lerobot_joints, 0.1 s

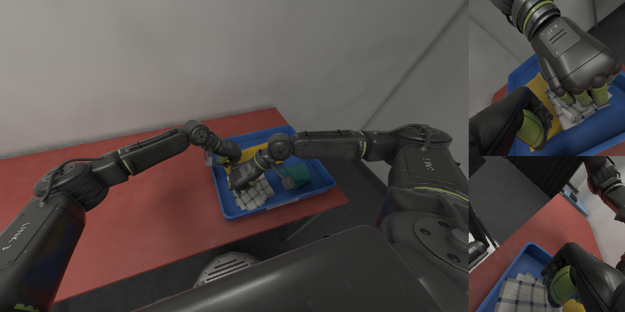R joints 67 60 -90 123 92 -44 -37, 332 -118 84, 1 6 -100, 0 100 6, 0, tips 21 44 81, 17 48 125, 6 44 74, -10 40 66, -22 39 60. L joints 71 9 -87 79 87 -54 -24, 444 -119 83, -3 2 -100, -2 100 2, 0, tips 22 -45 81, 17 -48 125, 6 -43 74, -10 -40 66, -23 -39 60. Torso joints 465. Base. Camera 96 -24 608, 59 -18 -78, -30 -96 0
{"right_j1.pos": 66.9, "right_j2.pos": 59.8, "right_j3.pos": -90.1, "right_j4.pos": 122.5, "right_j5.pos": 91.9, "right_j6.pos": -44.3, "right_j7.pos": -37.1, "right_grip.pos": 0, "right_thumb_x.pos": 21.0, "right_thumb_y.pos": 43.8, "right_thumb_z.pos": 80.7, "right_index_x.pos": 17.1, "right_index_y.pos": 48.1, "right_index_z.pos": 124.6, "right_middle_x.pos": 6.2, "right_middle_y.pos": 44.0, "right_middle_z.pos": 74.2, "right_ring_x.pos": -10.2, "right_ring_y.pos": 40.0, "right_ring_z.pos": 66.0, "right_little_x.pos": -22.4, "right_little_y.pos": 38.8, "right_little_z.pos": 59.8, "left_j1.pos": 71.4, "left_j2.pos": 9.1, "left_j3.pos": -86.5, "left_j4.pos": 78.8, "left_j5.pos": 87.1, "left_j6.pos": -54.0, "left_j7.pos": -24.3, "left_grip.pos": 0, "left_thumb_x.pos": 22.0, "left_thumb_y.pos": -44.5, "left_thumb_z.pos": 81.5, "left_index_x.pos": 17.5, "left_index_y.pos": -48.4, "left_index_z.pos": 124.8, "left_middle_x.pos": 6.1, "left_middle_y.pos": -43.5, "left_middle_z.pos": 74.3, "left_ring_x.pos": -9.9, "left_ring_y.pos": -40.1, "left_ring_z.pos": 66.3, "left_little_x.pos": -22.7, "left_little_y.pos": -38.9, "left_little_z.pos": 60.0, "t1.pos": 465.3, "forward.pos": 0.0, "left.pos": 0.0, "turn_left.pos": 0.0}

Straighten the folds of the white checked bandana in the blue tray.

{"right_j1.pos": 61.5, "right_j2.pos": 61.0, "right_j3.pos": -89.6, "right_j4.pos": 119.9, "right_j5.pos": 97.1, "right_j6.pos": -38.8, "right_j7.pos": -46.8, "right_grip.pos": 0, "right_thumb_x.pos": 21.7, "right_thumb_y.pos": 43.8, "right_thumb_z.pos": 80.4, "right_index_x.pos": 16.8, "right_index_y.pos": 47.7, "right_index_z.pos": 124.7, "right_middle_x.pos": 6.3, "right_middle_y.pos": 44.0, "right_middle_z.pos": 74.1, "right_ring_x.pos": -10.2, "right_ring_y.pos": 40.0, "right_ring_z.pos": 65.9, "right_little_x.pos": -22.4, "right_little_y.pos": 38.8, "right_little_z.pos": 59.7, "left_j1.pos": 70.2, "left_j2.pos": 8.3, "left_j3.pos": -86.9, "left_j4.pos": 76.3, "left_j5.pos": 88.3, "left_j6.pos": -55.4, "left_j7.pos": -26.2, "left_grip.pos": 0, "left_thumb_x.pos": 21.2, "left_thumb_y.pos": -43.9, "left_thumb_z.pos": 80.8, "left_index_x.pos": 17.7, "left_index_y.pos": -47.5, "left_index_z.pos": 124.6, "left_middle_x.pos": 6.5, "left_middle_y.pos": -43.1, "left_middle_z.pos": 74.2, "left_ring_x.pos": -9.7, "left_ring_y.pos": -40.3, "left_ring_z.pos": 65.8, "left_little_x.pos": -22.4, "left_little_y.pos": -38.6, "left_little_z.pos": 60.1, "t1.pos": 465.3, "forward.pos": 0.1, "left.pos": 0.0, "turn_left.pos": 0.0}
